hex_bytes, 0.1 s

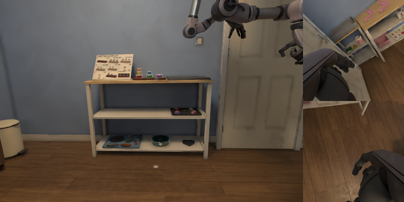R 658 -25 793, -27 81 52, 49 58 -65, 33, tips 15 13 111, 24 80 112, 5 44 74, -11 40 66, -27 37 60. L 669 -228 1324, 0 100 0, -100 0 -7, 96, tips 15 12 123, 26 -105 124, 5 -106 125, -16 -106 122, -40 -102 103. Base. Camera 913, 0 20 98, 100 2 0

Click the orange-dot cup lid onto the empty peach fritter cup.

800800800800800800A668008008008008008008008008008008008008008008008008008008008008000008008008008008008008008008008008008008008008008138108D9
